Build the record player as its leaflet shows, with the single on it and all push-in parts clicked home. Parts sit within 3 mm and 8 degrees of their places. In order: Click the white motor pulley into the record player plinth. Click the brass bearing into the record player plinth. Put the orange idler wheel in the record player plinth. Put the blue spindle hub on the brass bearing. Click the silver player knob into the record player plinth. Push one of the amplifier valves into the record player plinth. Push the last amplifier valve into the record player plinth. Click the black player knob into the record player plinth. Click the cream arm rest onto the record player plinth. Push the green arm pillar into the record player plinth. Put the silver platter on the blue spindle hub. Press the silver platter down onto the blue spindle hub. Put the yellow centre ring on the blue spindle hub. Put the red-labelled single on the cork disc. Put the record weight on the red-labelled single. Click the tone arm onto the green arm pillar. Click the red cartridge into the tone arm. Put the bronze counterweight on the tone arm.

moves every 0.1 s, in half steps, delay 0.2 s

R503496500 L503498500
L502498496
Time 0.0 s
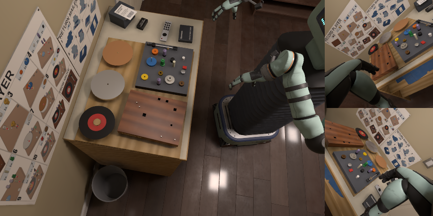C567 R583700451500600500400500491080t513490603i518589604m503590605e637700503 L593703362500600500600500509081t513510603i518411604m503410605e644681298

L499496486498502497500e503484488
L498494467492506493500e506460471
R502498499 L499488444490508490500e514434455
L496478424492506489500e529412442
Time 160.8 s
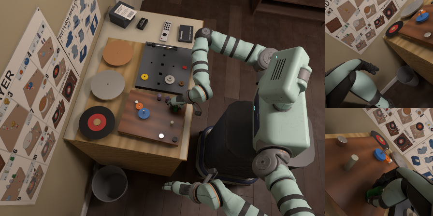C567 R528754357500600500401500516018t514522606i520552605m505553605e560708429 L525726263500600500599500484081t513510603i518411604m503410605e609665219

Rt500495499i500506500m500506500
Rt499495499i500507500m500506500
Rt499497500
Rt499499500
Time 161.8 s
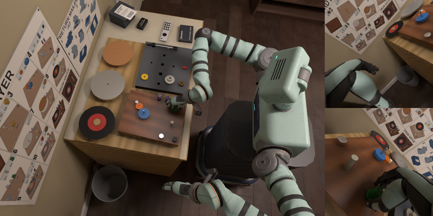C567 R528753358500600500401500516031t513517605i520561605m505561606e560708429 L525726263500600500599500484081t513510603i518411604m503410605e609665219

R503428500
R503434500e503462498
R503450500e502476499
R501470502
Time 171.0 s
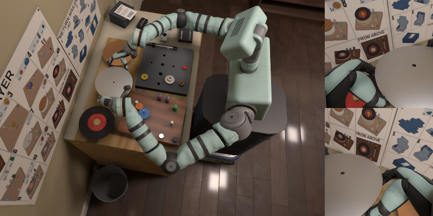C567 R458740400491587451403503523066t511499604i520578605m505578606e536721469 L452740360505587549600498493054t508491605i515425606m503425605e520727287

R571494431499496498500t508500501 L575494443t505504500i502499500
R570494434499496498500 L575494443i502499500
R570494434500496500500 L575494443500498497500t505503500m500499500
R565494437500496500500i502501500 L571494448
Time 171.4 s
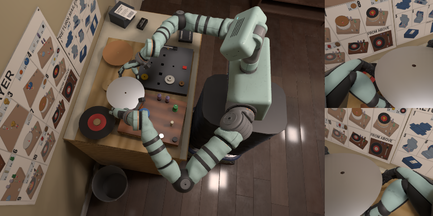C567 R473740387492587451402503521066t512499604i520578605m505578606e535721467 L467740347503587550600499495059t508495604i516424605m503423605e531727270

R557494446t507501500 L561496455i502500500
R547498456 L551498465499500498500t505502501e551480465
R536506464500498500500 L541506475
R527514473t507501500i502500501 L530514483500500500500
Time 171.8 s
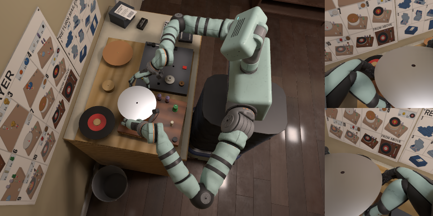C567 R485740375493587451402503520066t513499605i520579605m505578606e533721462 L481740335503587550600498497061t508496604i516422605m503423605e547720256

R519522481 L520520493
R510522490t507501500 L512522499t505501500
R506512495i501499500 L508512504
hold
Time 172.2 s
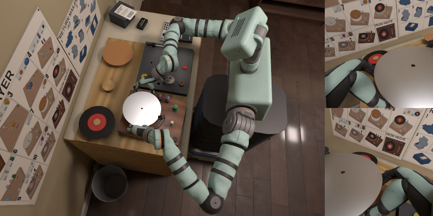C567 R490745370493587451402503519066t513500604i520580606m505578606e532723459 L486744331503587550600498497063t507497605i515422605m503422605e555719252

L506494505500500500500
Ri502499500
hold
R509496498i502499500 L510496507
R513496501 L514496509
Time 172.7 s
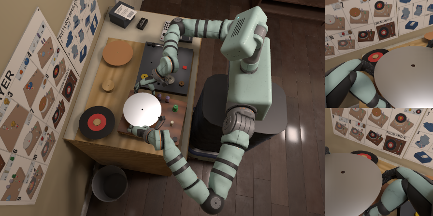C567 R490746370493587451402503519066t513500604i520579606m505578606e533725459 L486746330503587550600498497063t508497604i515422605m503422605e556720251

Ri502499500 L513494508
R506494498
Ri502499500
Rt506501501
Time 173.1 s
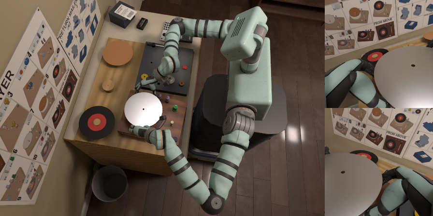C567 R491746371493587451402503519066t513500604i520579605m505578606e533725459 L487746331503587550600498497063t508497604i515422605m503422605e557719251

R503496498 L505496506
R503500498 L505500506
R503504498 L506504505
R505508496t503502501i501498500m500499500 L506508505
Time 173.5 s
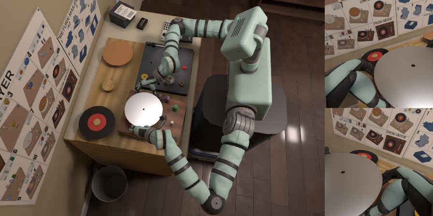C567 R492747371493587451402503519066t513499605i520579605m505578606e533725459 L487746331503587550600498497063t507497604i515422605m503422605e557719251

R505506496t501508501i500495501m500496500 L505506506
R503500498t501515500i500492500m500493499
Rt502517500i501491501m500493499
Rt503514499m500495499
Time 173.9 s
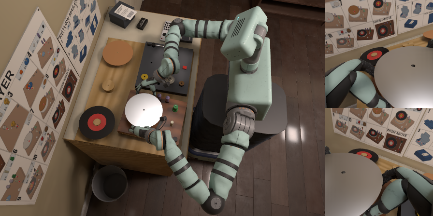C567 R492749370493587451402503519063t510501605i519578605m505576606e533727459 L487749331503587550600498497063t507497604i515422605m503422605e557721251

Rt503505500i501496501m500499500
Rt504497500i501499500m500503500 L505496504
R502498496t504494501i502500500m500505501 L505498504
R500506497t504493501i502501500 L502506503
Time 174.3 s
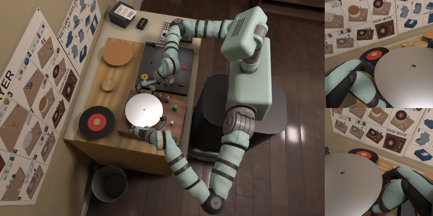C567 R492749371493587451402503519047t509513605i518575606m505571605e533727459 L488749331503587550600498497063t507498604i515422605m503422605e557721251

R500514497t504494500m500503500 L501516502
R500520497500498500500t504495500i502501500m500502500 L501520502
R502518499i502501500m500502500 L501518502
R504510502t504497500 L503510500
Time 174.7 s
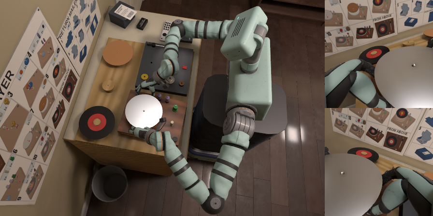C567 R491752370493587451402503519057t509506605i518576606m505576605e534728459 L487752331503587550600498497063t508498604i516422605m503422605e557723251

R506502505i502501500 L505504496
R507496510t503498500 L507496492
R507490512 L506490491i501500500
R506484515 L505484489
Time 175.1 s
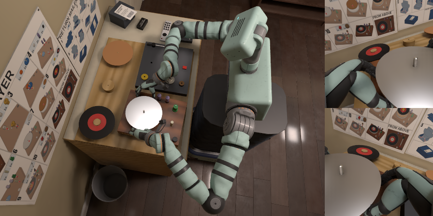C567 R491755371494587451402503518061t511503605i519577606m505577605e535731460 L487755330503587550600498497063t510498604i517422605m503422605e558725251

R506480515t501499500 L503480488
R504486509t500497500i500501500m500502500 L502486493
L502494499t501502500i500499500m500499500
Rm500501500
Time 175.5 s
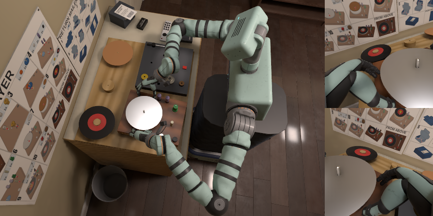C567 R492752374493587451402503518062t513502605i520578606m505577605e535729462 L488752327503587550600498497063t512498605i518423605m503422605e560722250

hold
R504492502t500498500i500502500m500502500 L503490500t500502500i500497500m500497500
R504474502 L504474502t500502500e494496502
R501456502 L504456502i500498500m500498500
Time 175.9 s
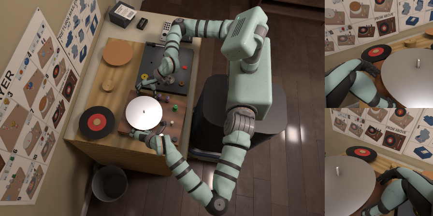C567 R492752374494587451402503518066t512499605i520578606m505579605e535729463 L488752327503587550600498497066t513500605i518422605m503422605e560722250

R501442504 L502442503
R500438510 L499436508
R494446522497500500500 L494446522502500499500
R487460539496500501500 L486460538504502499500
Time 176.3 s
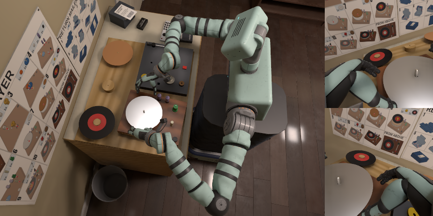C567 R492743374493587451402503518070t512498605i520580606m505580605e534724463 L488743328503587550600498497070t513502604i518419605m503419605e559717250

R481478556496502501500 L479478555506502501500
R475492568494502502500 L472490567506500501500
R470496581494502502500 L468494581507502500500
R467496591493502500500 L464496593507502500500
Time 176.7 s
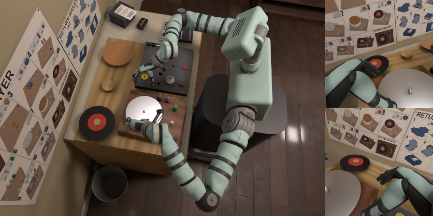C567 R488736384493585448402503519070t512498605i520580606m505580605e536720469 L483736337504585552600498496070t513502604i518419605m503419605e550715254

R465498595491502502500 L464496596507502500500e419546579
R465498598492502503500 L462496597507502500500
R467498596494502502500 L461498596508502501500
R465496595493502500500 L463498594508500501500
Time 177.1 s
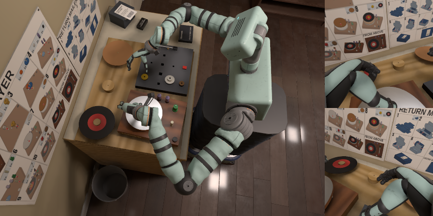C567 R480736403492582443402504520070t512498605i520580606m505580605e544723482 L475736357506582556600497494070t513502604i518419605m503419605e533724268

R465496595493502500500 L461498593508500501500
R465496595492502503500 L460498594510502500500
R465498595492502503500 L460498594509502498500
R464500593493502500500 L461498593507500500500
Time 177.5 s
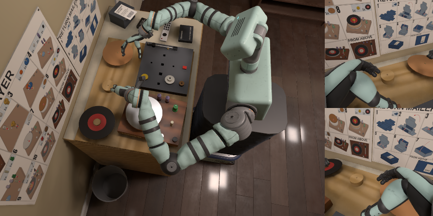C567 R472736425491579439402504521070t512498605i520580606m505580605e553724491 L465736378507579561600497493070t513502604i518419605m503419605e520728286

R464498593493502500500 L461498593508500501500
R466498592494504502500 L460498591510500500500
R468498588494504502500 L461500586510500500500
R469502582494502502500 L465504580508500501500
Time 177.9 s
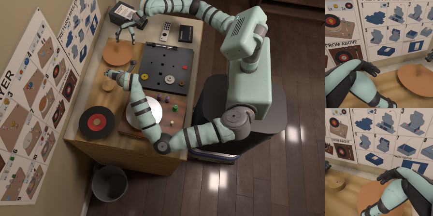C567 R463736446489575434403505522070t512498605i520580606m505580605e557725495 L456736399509576565600496491070t513502605i518419605m503419605e513729306

R472514573495502504500 L469516572508500501500
R478528561497502502500 L472530560
R484548542 L481550541506500501500
R491560524498502501500 L488564521
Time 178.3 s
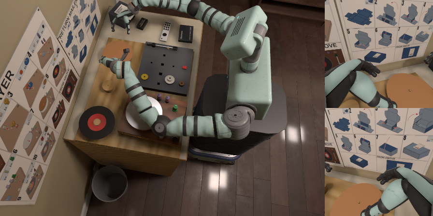C567 R456739464487571431403505523070t512498605i520580606m505580605e556726494 L448738417510572568599496489070t513502605i518419605m503419605e511727325

R497556510 L495560506
R502538499 L500542500
R503518498 L502520496
hold
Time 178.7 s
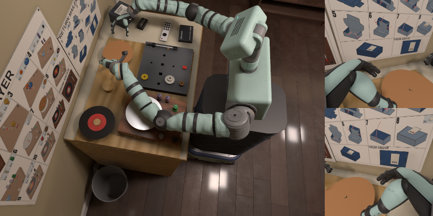C567 R453751469487570430403505523070t512498605i520580606m505580605e555731491 L446751423510571570599497489070t513502605i518419605m503419605e513731333

hold
hold
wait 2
R502494493 L502496496
hold
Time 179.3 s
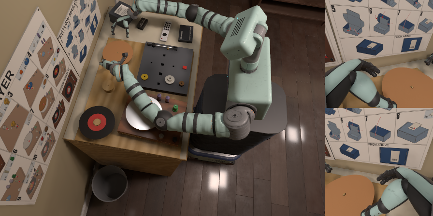C567 R453753469486570430403505524070t512498605i520580606m505580605e556733491 L446753423510571570599497489070t513502605i518419605m503419605e513733333

L504496495
R503496498
hold
hold
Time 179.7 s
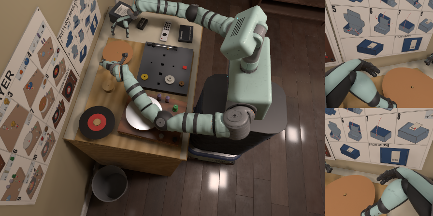C567 R453753468486570430403505524070t512498605i520580606m505580605e556733491 L446753422510571570599497489070t513502605i518419605m503419605e513733333

Le493478498
Le486460488
Le485452489
L503496498e487450492
Le489448498
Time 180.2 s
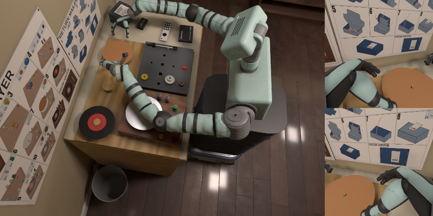C567 R453753468486570430403505524070t512498605i520580606m505580605e556732491 L446753422510571570599497489070t513502605i518419605m503419605e512729331

Le491452502
Le494452505
hold
Le500490507
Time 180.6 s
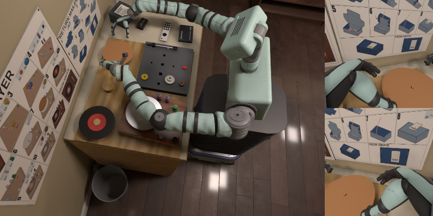C567 R453753468486570430403505524070t512498605i520580606m505580605e556733491 L445753422510571570599497490070t513502605i518419605m503419605e509717329

hold
hold
hold
R503510498 L506512498
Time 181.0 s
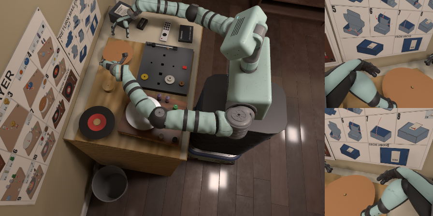C567 R453753468486570430403505524070t512498605i520580606m505580605e556733491 L445753422510571570599497490070t513502605i518419605m503419605e509713329

R504526495 L507528500
R504540495 L507540500
R505544496 L508544501
R504538492 L510538503
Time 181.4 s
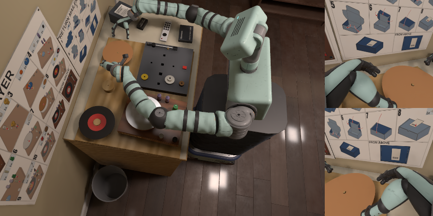C567 R454756468487570430403505524070t512498605i520580606m505580605e556734491 L446756422510571570599497490070t513502605i518419605m503419605e509715330

R502526489 L509526506
R502512486 L509514508
R503504483 L508506511
R501500487 L506500508
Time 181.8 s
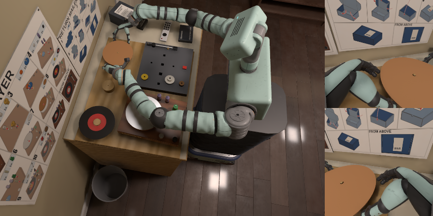C567 R454765467486570430403505524070t512498605i520580606m505580605e557739489 L447765424510571570599497489070t513502605i518419605m503419605e510720332

hold
hold
R503494498
hold
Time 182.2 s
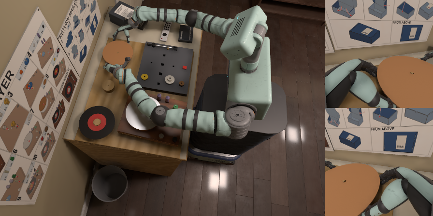C567 R453766465486570430403505524070t512498605i520580606m505580605e556739488 L447766426510571570599497489070t513502604i518419605m503419605e510721334

hold
R503496498t500499500i500501500
Rm500499500 L508496497
Rt501500500m500501500
Rm500499500
hold
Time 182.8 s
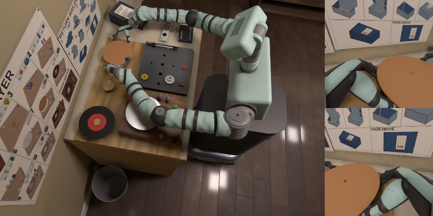C567 R454766465486570430403505524071t512497605i520581606m505580605e556739489 L447766426510571570599497489070t513502604i518419605m503419605e510721334

hold
R502486496 L504486499
R502474493 L506474501
R502462493 L504460499
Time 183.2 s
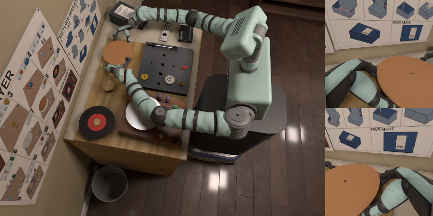C567 R454766465487570430403505524070t513497605i520581606m505580605e557739489 L447766426510571570599497489070t513502605i518419605m503419605e510721334

R502450496 L503448498e497472500
R502434499 L505436496e496464498
R505426496 L506428495e495464494
R506428488 L511428487e497466485
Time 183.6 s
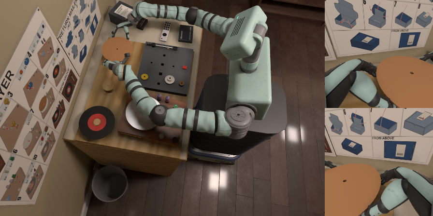C567 R453757464486570430403505524070t513497605i520581606m505580605e556736490 L447757426510571570599497490070t513502605i518419605m503419605e509716333

R508436477500498500500 L512436476e495468474
R516448461 L519450461
R523468446 L525468447502498499500
R525478437500498500500 L530478436
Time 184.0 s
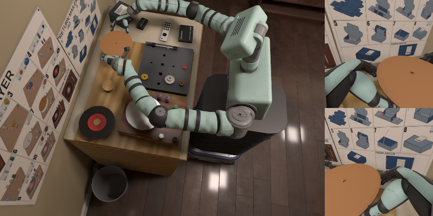C567 R455743461487570430403505523070t513497605i520581606m505580605e555729492 L449743423509571570599497490070t513502604i518419605m503419605e508707328

R530490429 L534490428500498500500
R532496419500496500500 L535498420
R536496414 L538498413
R537496411 L540498409499498498500
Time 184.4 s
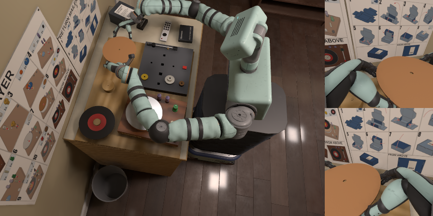C567 R460740447488571430403505522070t513497605i520581606m505580605e557729494 L455740409508571570600497492070t513502604i518419605m503419605e509703312

R535496412500496500500 L541500410
R535496412 L541500410e537488416
R537498411 L541498410500498500500e542484419
R537496411500496500500 L539498412
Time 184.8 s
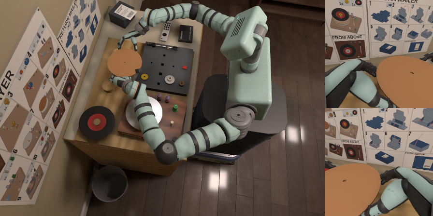C567 R468740428489571430402505520070t513497605i520581606m505580605e557730493 L463740390507571570600497493070t513502604i518419605m503419605e514702292

R535496412 L539500412
R535498412499496498500 L539500412499498498500
R535496412 L541498410
R536496414500496500500 L539498412
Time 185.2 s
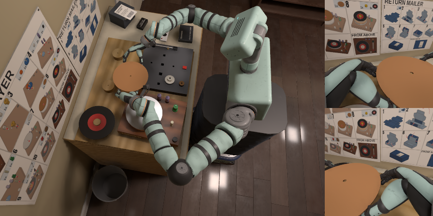C567 R476740408490571430402505518070t513497605i520581606m505580605e552731488 L472740370505571570600497495070t513502604i518419605m503419605e525699274

R536496414 L539498412500498500500
R536498414498498501500 L539498412
R536496417498498501500 L539498414499498498500
R531498428499498498500 L533498426
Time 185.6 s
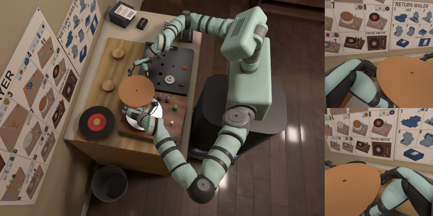C567 R483740389492571430401505516070t513497605i520581606m505580605e545733479 L480740350504571570600497497070t513502604i518419605m503419605e542694260

R527498438500498500500 L528500440
R521506455500498500500 L523508453500498500500
R516514468 L517516465
R510522483 L511524482
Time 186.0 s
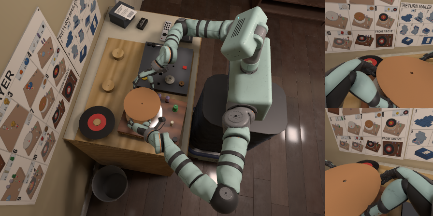C567 R490740373493571430401505515070t513497605i520581606m505580605e539734468 L487740335503571570600497498070t513502604i518419605m503419605e558689253

R505526494 L505526494
R502516499 L503516500
hold
hold
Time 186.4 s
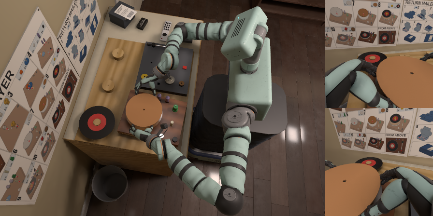C567 R491746369493571430401505515070t513497605i520581606m505580605e539738464 L488746331503571570600497499070t513502604i518419605m503419605e561688252

R504496502
hold
hold
R502498503
R502498506 L499498506
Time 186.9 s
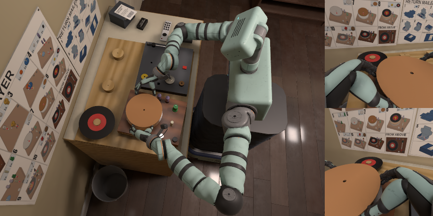C567 R491746369493571430401505515070t513497605i520581606m505580605e539739464 L489746331503571570600497499070t513502604i518419605m503419605e561689252

hold
hold
hold
R503502500 L503502500
